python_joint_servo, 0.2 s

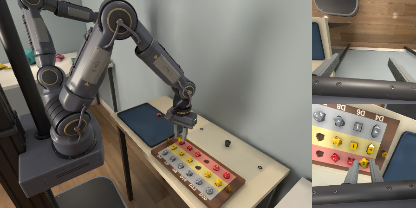R joints -7 31 -29 105 -7 41 -36, 436 -321 856, 0 0 -100, -42 91 0, 24. L joints -12 2 -20 103 -20 73 -3, 371 329 1039, 0 0 -100, 0 100 0, 110. Torso joints 486. Base. Camera 32 -793 1363, 46 74 -49, 84 -53 -2
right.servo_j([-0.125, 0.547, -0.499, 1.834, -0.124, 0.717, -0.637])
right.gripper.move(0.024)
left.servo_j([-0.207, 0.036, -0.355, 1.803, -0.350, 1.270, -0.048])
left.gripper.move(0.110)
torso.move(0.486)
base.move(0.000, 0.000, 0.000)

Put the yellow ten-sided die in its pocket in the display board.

right.servo_j([-0.007, 0.522, -0.460, 1.804, -0.146, 0.726, -0.868])
right.gripper.move(0.000)
